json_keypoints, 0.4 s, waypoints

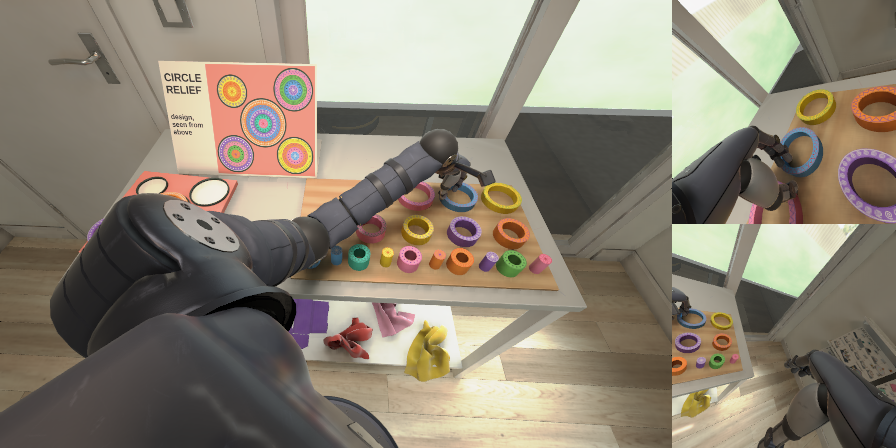R 499 -101 348, 0 0 -100, 100 0 0, 96, tips 15 -12 123, 21 106 124, 4 106 125, -13 107 122, -28 104 102. L 668 271 67, 7 1 -100, -99 -8 -7, 26, tips 15 -26 125, 24 -67 126, 6 -68 126, -10 -40 66, -21 -39 60. Base. Head 49 52. Camera 100 56 609, 40 47 -79, 75 -66 0
{"right": {"points": [498.9, -100.9, 467.7, 441.0, -101.0, 347.7, 557.0, -101.0, 347.7], "thumb": [15.0, -11.9, 123.1], "index": [21.1, 105.6, 124.2], "middle": [4.0, 106.2, 125.3], "ring": [-12.5, 106.7, 121.6], "little": [-28.2, 104.3, 102.2]}, "left": {"points": [659.8, 270.4, 187.1, 644.9, 269.5, 65.8, 690.7, 273.1, 68.9], "thumb": [14.7, -26.4, 124.7], "index": [24.1, -67.3, 125.7], "middle": [6.3, -67.6, 125.6], "ring": [-9.8, -40.1, 65.9], "little": [-21.4, -39.3, 59.6]}, "base": [0.0, 0.0, 0.000], "head": [0.856, 0.906]}

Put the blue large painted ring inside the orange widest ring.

{"right": {"points": [498.6, -100.6, 467.9, 440.6, -100.6, 347.9, 556.6, -100.6, 347.9]}, "left": {"points": [670.9, 255.8, 184.9, 655.9, 255.3, 63.6, 701.9, 257.7, 66.7], "thumb": [14.5, -26.5, 124.7], "little": [-20.8, -39.3, 58.9]}}
